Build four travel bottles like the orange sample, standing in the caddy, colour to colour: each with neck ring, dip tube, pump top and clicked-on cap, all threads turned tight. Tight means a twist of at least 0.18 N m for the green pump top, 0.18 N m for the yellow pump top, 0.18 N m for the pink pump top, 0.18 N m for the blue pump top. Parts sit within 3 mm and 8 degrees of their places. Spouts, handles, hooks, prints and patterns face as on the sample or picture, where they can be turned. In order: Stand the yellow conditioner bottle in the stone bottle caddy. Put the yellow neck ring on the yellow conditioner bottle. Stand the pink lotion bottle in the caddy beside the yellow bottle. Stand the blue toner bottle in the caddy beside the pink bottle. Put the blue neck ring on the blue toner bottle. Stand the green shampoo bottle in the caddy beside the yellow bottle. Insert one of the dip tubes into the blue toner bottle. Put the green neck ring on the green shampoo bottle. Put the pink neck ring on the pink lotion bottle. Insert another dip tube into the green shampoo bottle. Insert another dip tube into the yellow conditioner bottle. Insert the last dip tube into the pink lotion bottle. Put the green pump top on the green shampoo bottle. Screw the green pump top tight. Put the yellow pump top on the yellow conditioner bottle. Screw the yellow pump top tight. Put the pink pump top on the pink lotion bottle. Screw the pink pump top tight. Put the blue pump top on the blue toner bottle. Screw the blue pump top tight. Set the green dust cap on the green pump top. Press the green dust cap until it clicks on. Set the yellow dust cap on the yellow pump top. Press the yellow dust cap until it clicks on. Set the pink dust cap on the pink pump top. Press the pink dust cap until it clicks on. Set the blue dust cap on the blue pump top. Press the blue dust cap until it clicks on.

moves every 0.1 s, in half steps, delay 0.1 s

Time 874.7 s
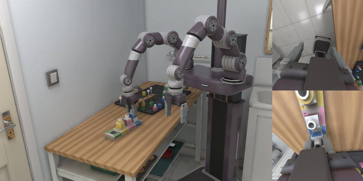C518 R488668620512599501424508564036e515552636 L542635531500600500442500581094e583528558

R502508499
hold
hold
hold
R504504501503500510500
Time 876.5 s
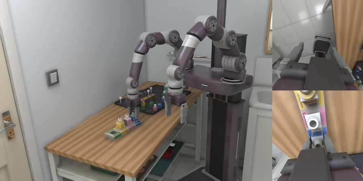C518 R490672620499600500424499564044e518551635 L542635531500600500442500581094e583528558

R502432514499506498500
R503438554499526498500
R506454597500546500508
R511474623500556500500
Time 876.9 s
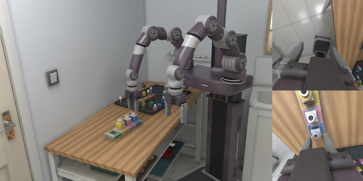C518 R490660624499600500429500570044e521541640 L543635531500600500442500581094e583528558

R516486627501562497500
R525494627501564497500
R533498626502566499500
R541500624502568499500
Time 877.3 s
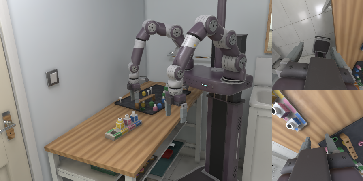C518 R493656650500600499465501594052e522534656 L542635531500600500442500581094e583528558

R548504621502570499500
R555506617502570499500
R565508614502570499500
R572510609502570499500
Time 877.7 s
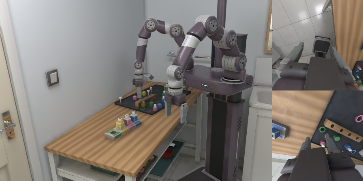C518 R503657675500600499515501599052e525532673 L542635531500600500442500581094e583528558

R580512602502572499500
R588514595502572499500
R594516589502570499500e557514572 Le500498500
R599516583500568500500
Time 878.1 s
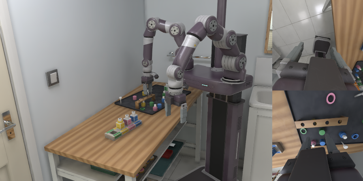C518 R521660698500600500567500575052e535534694 L542635531500600500442500581094e583528558

R605518577500566500500
R610520571500564500500
R611524563500562500500
R603526552501556502500e567522577
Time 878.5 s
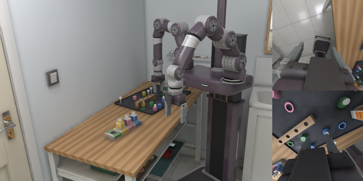C518 R543664714500600500593500536052e550538708 L542635531500600500442500581094e583528558

R591526540501548502500e560524575 Le495496497
R573524529502538499500e554524550
R556524522501528497500e543524528
R535518512501516497500
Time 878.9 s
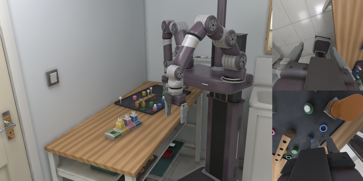C518 R558669721499600500600501507052e560541719 L542635532500600500442500581094e582527557

R519514506502508499500
hold
hold
hold
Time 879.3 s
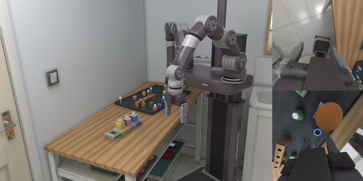C518 R563672723500600500600500499052e564545722 L542635531500600500442500581094e583527557

R502500499
hold
hold
hold
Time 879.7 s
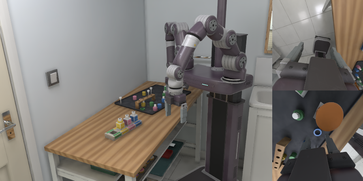C518 R563672723500600500600500499052e564545722 L542635531500600500442500581094e583527557

hold
R502510499
R502522499
R501536497
R501544497
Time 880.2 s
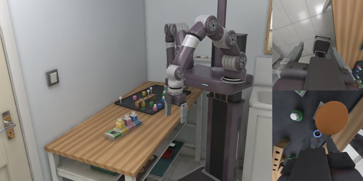C518 R563676723500600500600500499052e564547723 L542635531500600500442500581094e583527557

R502540499
R502528499
R502516499
R501508497
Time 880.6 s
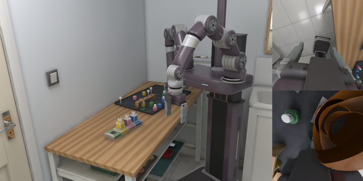C518 R563684722500600500600500499052e563556726 L542635531500600500442500581094e583527557

hold
hold
R502498499500500500477
hold
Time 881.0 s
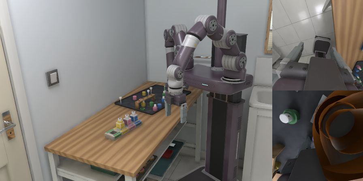C518 R563684722500600500600500499052e563557727 L542635531500600500442500581094e583527557

R502500499
hold
hold
R502500499500500500494
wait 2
R502484499
R499468498
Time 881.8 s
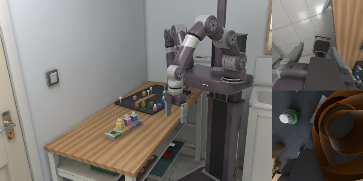C518 R563684723500600500600500499033e563557727 L542635531500600500442500581094e583527557

R490448495500496500500
R477436489500490500500
R446436478500476500500
R417442464498464501500
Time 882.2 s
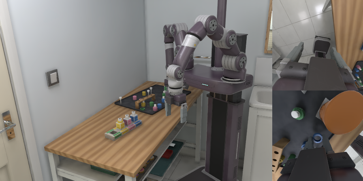C518 R561675722500600501600500502033e561547722 L542635531500600500442500581094e583527557

R400450453498454501500
R396458446498450501500e414460438 Le500502500
R400466438499448503500e410468443 Le500504500
R402470433499446503500e418472436 Le500504500
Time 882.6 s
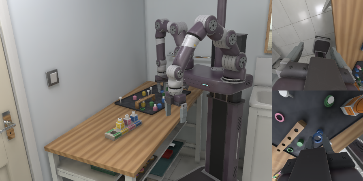C518 R541664713501600500594499533033e544536709 L542635531500600500442500581094e583528557

R407472427501444502500e431476424 Le500504500
R412476419500444500500e437480422 Le500504500
R420480410500442500500e440484421 Le502502499
R425482405501442502500e456490416
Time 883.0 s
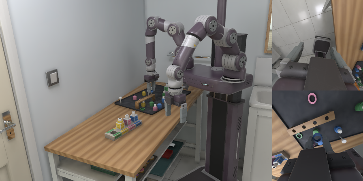C518 R518657696501600500571499571033e527530688 L542635531500600500442500581094e583528558

R431484398499440504500
R435484393499440504500
R442484387501442508500
R449486382499442511500
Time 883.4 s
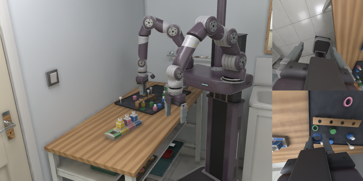C518 R505654678499600501539500592033e523529675 L542635531500600500442500581094e583528558

R456488380498442513500
R464492377498442513500e502500455 Le494496496
R472496375497444511500
R479498372497446511500
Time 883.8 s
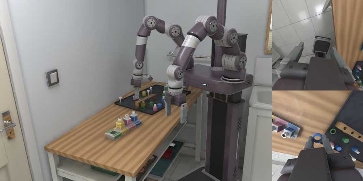C518 R495652654491600499498501600033e523529658 L542635531500600500442500581094e583528558

R487500382497452509500
R494504399498460507500
R499508418499468504500
R502512436499476503500
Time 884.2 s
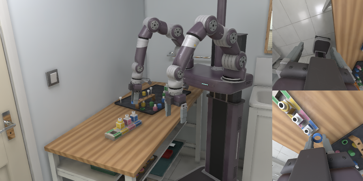C518 R491653630486599494464500593033e524531644 L542635531500600500442500581094e583527558

R502514461498486501500
R502512480500492500500
R502506493
hold
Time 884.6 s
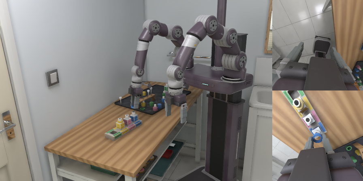C518 R491656621486599493453500588033e524534638 L542635531500600500442500581094e583527558

hold
hold
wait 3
R500510500
R500520500
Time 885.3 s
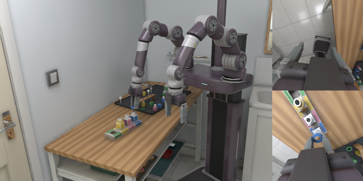C518 R492656621486599493453500588033e524535638 L542635531500600500442500581094e583527558

R503524501
R503520501
R503514501
R503508501499500498500
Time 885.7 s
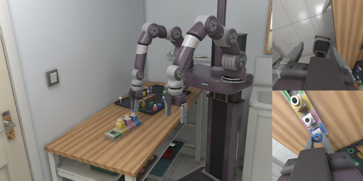C518 R491661621486599493453500588033e522539637 L542635531500600500442500581094e583527558

R497502499
R495498497
R495500497
R500502500
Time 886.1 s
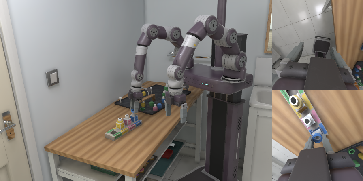C518 R491662620487599493453500588033e521540636 L542635531500600500442500581094e583527558

R503504501
R504504501
R503502501
hold
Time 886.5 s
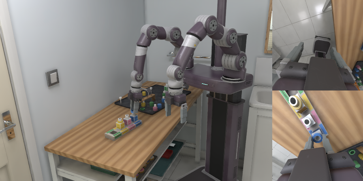C518 R491663620487599493453500588033e520541636 L542635531500600500442500581094e583527558

hold
hold
R503504501504500494500
R503510501506500487500
R502514499508500485500
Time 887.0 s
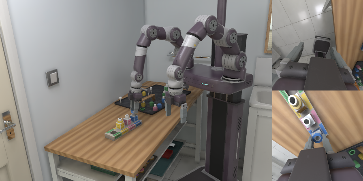C518 R491664620490599495453500588033e519542636 L542635531500600500442500581094e583527558

R503514501508500485500
R503510501507500489500
R501506502504500492510
R502502499501500497509
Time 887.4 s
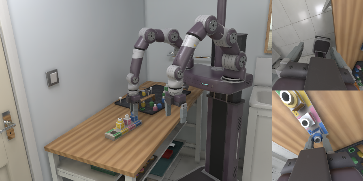C518 R491667620499600499453500588033e517545634 L542635531500600500442500581094e583527558

R503500501
hold
hold
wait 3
R502484499
